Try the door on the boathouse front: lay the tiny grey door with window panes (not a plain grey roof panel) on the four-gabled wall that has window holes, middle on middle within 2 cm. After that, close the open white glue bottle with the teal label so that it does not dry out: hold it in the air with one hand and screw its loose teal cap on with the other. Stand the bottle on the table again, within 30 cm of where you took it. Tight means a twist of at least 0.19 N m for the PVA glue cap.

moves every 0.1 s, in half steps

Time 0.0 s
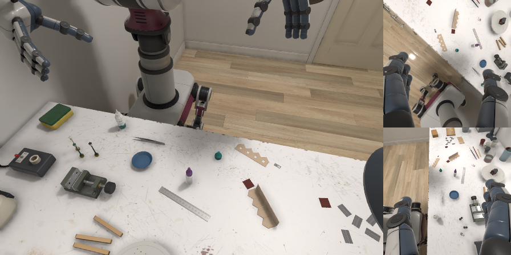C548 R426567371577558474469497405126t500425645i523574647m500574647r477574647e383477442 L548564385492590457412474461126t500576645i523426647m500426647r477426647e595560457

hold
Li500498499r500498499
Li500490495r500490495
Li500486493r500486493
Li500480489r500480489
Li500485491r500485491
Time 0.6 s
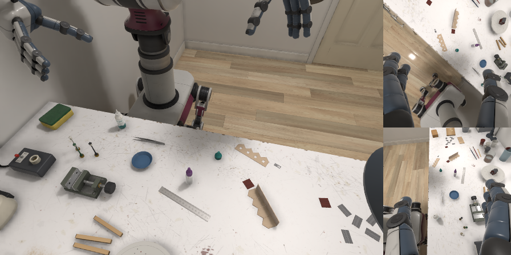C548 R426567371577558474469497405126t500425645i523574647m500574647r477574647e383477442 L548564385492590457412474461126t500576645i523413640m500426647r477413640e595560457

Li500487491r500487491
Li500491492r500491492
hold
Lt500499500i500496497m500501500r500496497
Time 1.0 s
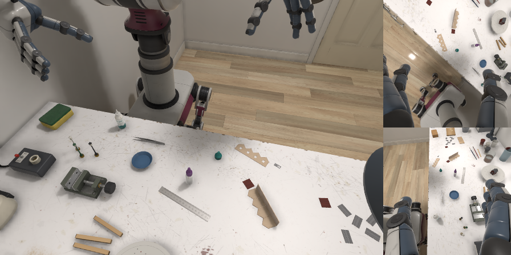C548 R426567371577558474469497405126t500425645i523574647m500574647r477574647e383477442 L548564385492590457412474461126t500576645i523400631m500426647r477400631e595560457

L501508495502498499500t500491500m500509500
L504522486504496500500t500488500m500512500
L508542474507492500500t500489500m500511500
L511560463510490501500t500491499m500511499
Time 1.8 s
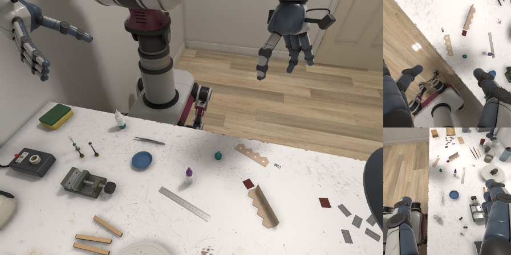C548 R426567371577558473469497405126t500425645i523574647m500574647r477574647e383477442 L553586372497596471418481446089t500557646i523397629m500450647r477397629e595556453

L519596441517482502500t500493500m500512492
L519596441516482500500t500492500m500513485
L519598441516482500500t500491499m500512488
L519598441516482500500t500491496m500510492
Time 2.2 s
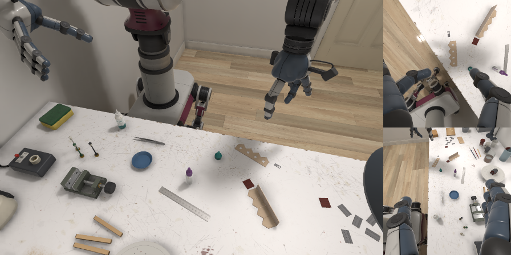C548 R426567371577558473469497405126t500425645i523574647m500574647r477574647e383477442 L557606360499599484426488434064t500550645i523397629m500468634r477397629e594553440

L519598441516482500500t500490492m500510497
L519596441518484499500t500491489m500510499
L516592444516484500500t500487487m500506500
L514588452512486500500t500489490m500505500
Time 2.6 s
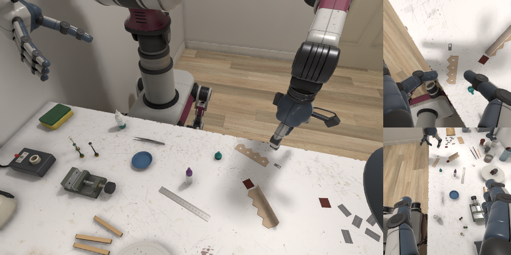C548 R426567371577558473469497405126t500425645i523574647m500574647r477574647e383477442 L561626349500600497434498425040t500536635i523397629m500478631r477397629e589550423

L510574469506492499500t500491494m500504500
L504554486502496499500t500494498
L501532497t500495500
Lt500492501
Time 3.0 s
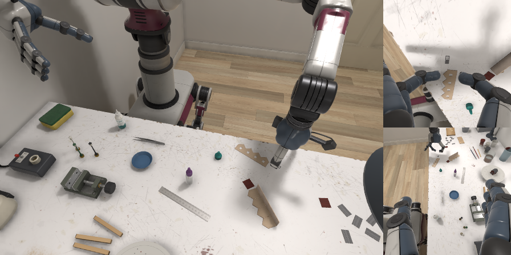C548 R426567371577558474469497405126t500425645i523574647m500574647r477574647e383477442 L562638345500600500438500422027t500527629i523397629m500482631r477397629e585551415

Lt500494501
Lt500495500
Lt500501499m500501499
L500502500t500498498i500501501m500506497r500501501
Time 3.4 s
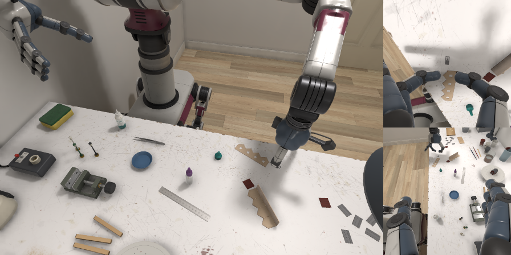C548 R426567371577558474469497405126t500425645i523574647m500574647r477574647e383477442 L562639345500600500438500422022t500522629i523397629m500482630r477397629e585551416

L500512500t500500499i500501500m500502499r500501500
L502524499t500497499i500502502m500504498r500502502
L503536498t500498501i500499499m500497502r500499499
L505542497
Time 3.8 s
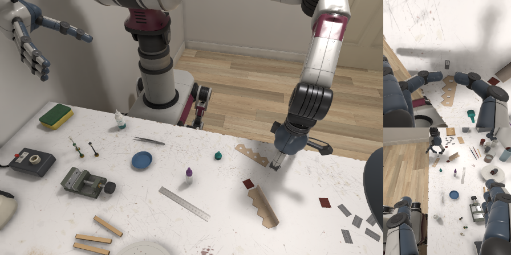C548 R426567371577558474469497405126t500425645i523574647m500574647r477574647e383477442 L563644345500600500438500422017t500520628i523400631m500485630r477400631e584552414

L504536500
L502526499500502500500
L503518501
L500514500
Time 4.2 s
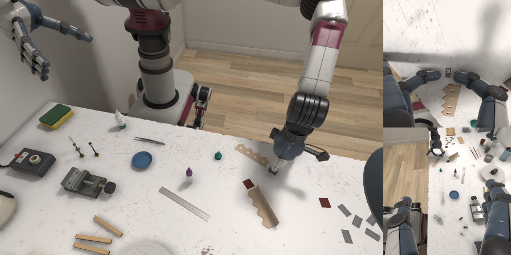C548 R426567371577558474469497405126t500425645i523574647m500574647r477574647e383477442 L563650345500600500437500422019t500519629i523399630m500483631r477399630e583553412

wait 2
Lt500499500m500501500
Lt500495500m500505500
hold
Lm500505500
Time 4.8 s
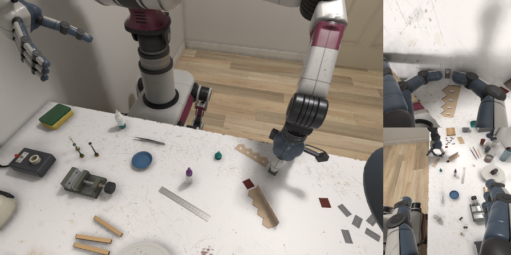C548 R426567371577558474469498405126t500425645i523574647m500574647r477574647e383477442 L563650345500600500437500422012t500516629i523399630m500486630r477399630e583553411

Lt500497500m500505500
Lt500497500m500505500
Lt500497500m500505500
Lt500496500m500505500
